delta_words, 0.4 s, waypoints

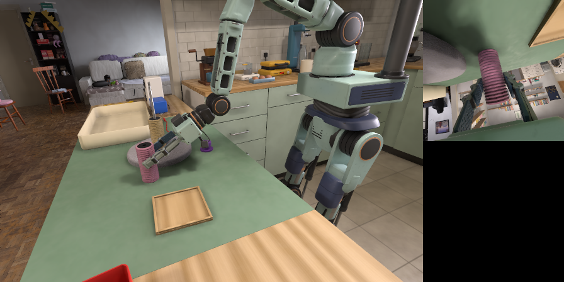R -219 328 624, -82 51 -27, 32 1 -95, 54. Base. Camera 409, -2 41 91, 100 5 0

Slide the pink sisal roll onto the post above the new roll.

R left 1 up 151 away 35 cw 4 close 14
